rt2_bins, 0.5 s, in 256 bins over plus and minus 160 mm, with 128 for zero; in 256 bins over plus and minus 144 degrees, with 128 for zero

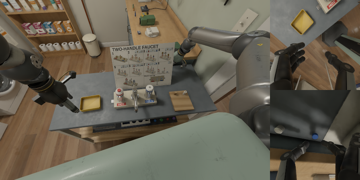R 655 -498 51, 25 9 -96, -20 98 4, 32, tips 0 -26 145, 23 101 131, 0 24 146, -23 101 130. L 383 186 260, 1 0 -100, -81 -59 -1, 58, tips 0 38 145, 23 -37 147, 0 -37 147, -23 -36 146. Base. Head -17 57. Camera 122 -22 673, 52 -16 -84, -29 -96 0

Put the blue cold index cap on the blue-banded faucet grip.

0 129 131 128 128 128 128 189 128 128 128 128 128 128 128 128 128 128 128 128 128 128 128 128 128 128 139 128 128 128 128 128 128 128 128 128 128 128 128 128 128 128 128 128
